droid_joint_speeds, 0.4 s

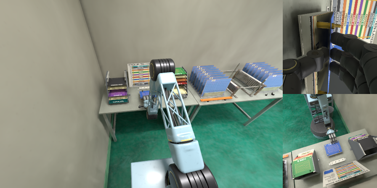R joints -4 57 2 123 4 -78 -1, 809 51 70, 97 2 -22, 22 1 98, 0, tips 0 -10 174, 30 8 178, 0 8 178, -30 9 177. Torso joints 501. Base. Head -6 43. Camera 23 194 877, 73 -8 -68, -11 -99 0

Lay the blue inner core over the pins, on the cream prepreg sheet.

[0.00, -0.01, 0.00, 0.00, 0.00, 0.01, 0.00, 1.00, 0.000, -0.033, 0.013, 0.000, 0.025, 0.010, 0.000, 0.028, 0.007, 0.000, 0.025, 0.007, 0.000, 0.000, 0.000, 0.000, 0.00, 0.00]
